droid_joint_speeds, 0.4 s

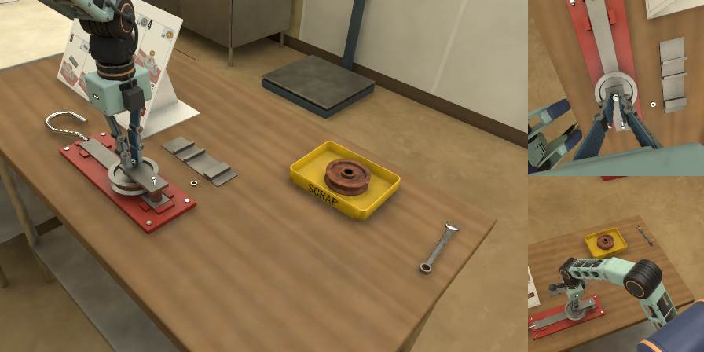R joints -29 31 3 98 -2 51 120, 466 266 88, 0 0 -100, 100 5 1, 12. Torso joints 374. Base. Camera 129 -385 619, 58 51 -63, 69 -72 6

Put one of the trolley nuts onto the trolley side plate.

[-0.19, 0.01, -0.25, -0.01, 0.17, 0.01, 0.94, 1.00, 0.000, 0.000, 0.000, 0.000]
